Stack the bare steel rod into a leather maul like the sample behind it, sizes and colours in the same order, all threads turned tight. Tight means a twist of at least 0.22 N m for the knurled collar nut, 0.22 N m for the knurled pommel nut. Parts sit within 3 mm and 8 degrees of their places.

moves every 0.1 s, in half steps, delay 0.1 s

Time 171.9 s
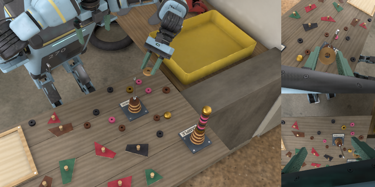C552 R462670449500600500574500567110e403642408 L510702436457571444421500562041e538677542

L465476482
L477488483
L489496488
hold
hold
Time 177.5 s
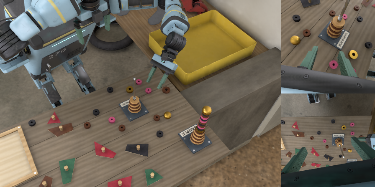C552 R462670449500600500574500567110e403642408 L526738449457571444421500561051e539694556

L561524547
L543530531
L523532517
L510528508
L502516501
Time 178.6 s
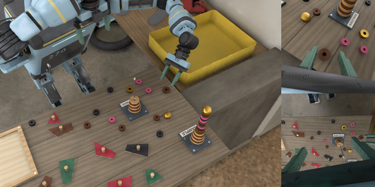C552 R462670449500600500574500567110e403642408 L538748457457571444421500561051e538698560

L496540484
L495538489
L497530495
L500520498
L502512500
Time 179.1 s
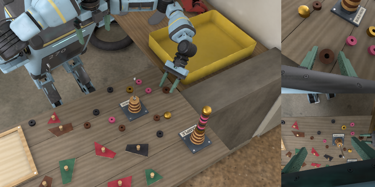C552 R462670449500600500574500567110e403642408 L538757455457571444421500561051e539701557

L500506500
hold
hold
L500500502500500500478
hold
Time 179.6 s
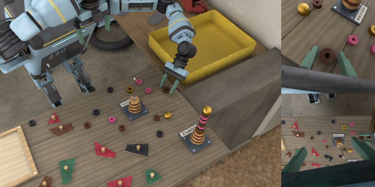C552 R462670448500600500574500567110e403642408 L538758455457571444421500561044e539701557

hold
hold
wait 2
L500480500
L500456498
L492438494
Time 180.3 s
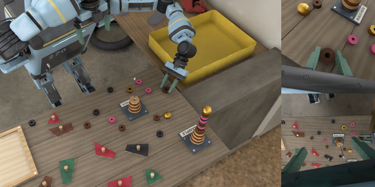C552 R462670448500600500574500567110e403642408 L538755455457571444421500561037e539700557

L483430488e501470498
L468420479e501466496
L454410472e501464487
L447408468e502462483
L446408466e501464477
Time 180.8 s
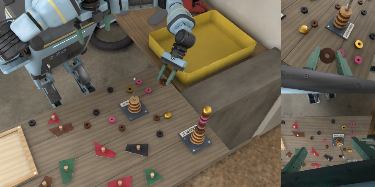C552 R462670449500600500574500567110e403642408 L530734450457571444421500561037e539691555

L446410466e500462473
L446410466e498458467
L444410464e496454466
L443414462
L447428462
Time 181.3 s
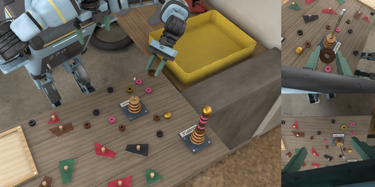C552 R462670448500600500574500567110e403643408 L515709441456571445421500562037e538679546

L453446460
L465468465
L477486473
L488496486
hold
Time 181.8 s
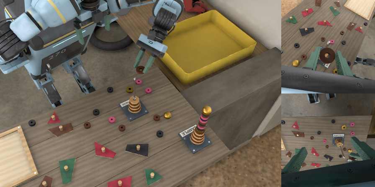C552 R462670448500600500574500567110e403643408 L504699432456571445421499562037e537674537

hold
L500500500
L497500497
L485500479500498498500
L472500464
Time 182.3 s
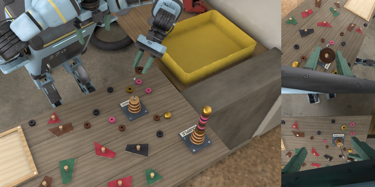C552 R462670449500600500574500567110e403643408 L503699430457571444421500561037e536674536

L473500465e492484467
L482502476
L491510490
L498520499498500500500
L500532500495500503500
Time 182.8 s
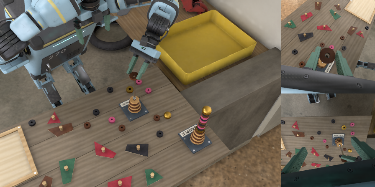C552 R462670449500600500574500567110e403643408 L499701425457571444421500561037e535672531

L500544500491500506500
L500560502486502512500
L501572504481502515500
L503578505478500518500e517572535
L503576505476500518500
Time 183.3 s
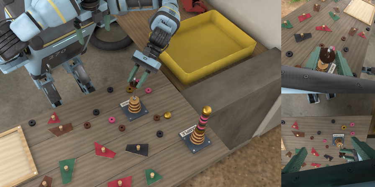C552 R462670448500600500574500567110e403643408 L499717425450557435421500561037e539687537

L501566506481500515500
L501552504486500512500
L500536502
L502528501
L500518502
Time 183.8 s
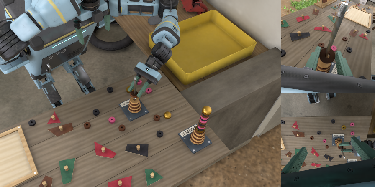C552 R462670448500600500574500567110e403643408 L500730426446545429421500561037e540700541

L500516502
L500516500509500494500
L500520502519500487500
L502522501525500484500
L502514500521500485500
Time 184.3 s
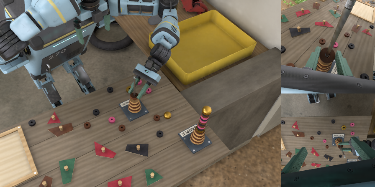C552 R462670448500600500574500567110e403643408 L500734426449556434421500561037e540696537

L500510500514500488500
L498510500507500494500e497480488
L497514497512500491500
L496514493519500485500
L497510495516500490500
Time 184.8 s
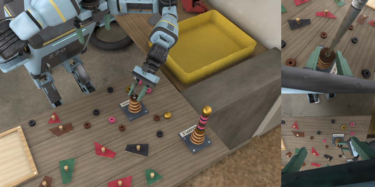C552 R462670449500600500574500567110e403642408 L499737425456569442421500561037e539688531

hold
hold
hold
L498504500500500498514
hold
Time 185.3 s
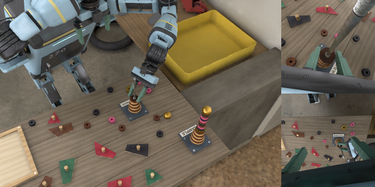C552 R462670449500600500574500567110e403642408 L499737425457571444421500561047e539687530

hold
hold
R500502498500502500500 L502498501
R496514491503510503500 L512490514
R489528482508520506500 L521482528
R483544471513534509500 L526478539502502500500
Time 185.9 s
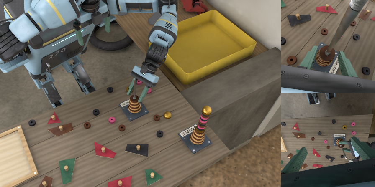C552 R461673447498600503579500561110e401644405 L501736428457571444421501561051e539687533

R478556462517544510500 L522480546504504499496
R479566456521550511500 L502494559507508494500
R479568456523552509500e451540444 L483512572512512491500
R479570456522554507500 L467526584516516488500e498488542
R479568456524554504500 L460530588515518486500e497490538
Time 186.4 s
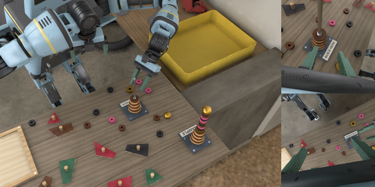C552 R455691436496597524598500519110e390654391 L500736445457578454427500568047e539685545

R481568455525554502500 L466534570512514489500e497494530
R482568453525554500500 L477538547510510491500e499500515
R484568452524554498500 L488538526507506494500
R484564452523552494500 L495530512503504497500
R484568452523552492500 L499520504
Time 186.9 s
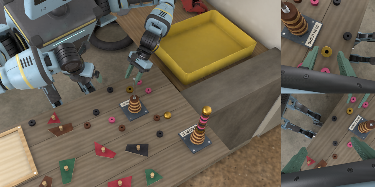C552 R450709423514589544595500469110e369669379 L494745457460584463433500574047e539686549

R486568450520554489500
R488568450519554487500e409552491
R488566450519552487500e411548499
R488562451517550485500e417544506
R488556453515546484500
